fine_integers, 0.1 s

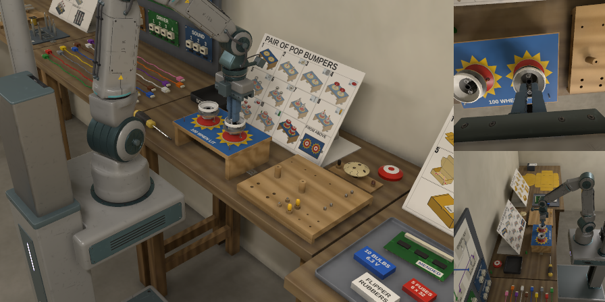R 404 -50 125, 0 0 -100, -1 -100 0, 8. Base. Camera -474 -1009 821, 56 63 -53, 75 -66 1
40440,-4971,12491,31392,-193,-29,785,0,0,0

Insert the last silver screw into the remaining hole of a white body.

40441,-4964,11884,31389,-191,-5,0,-1,5,2
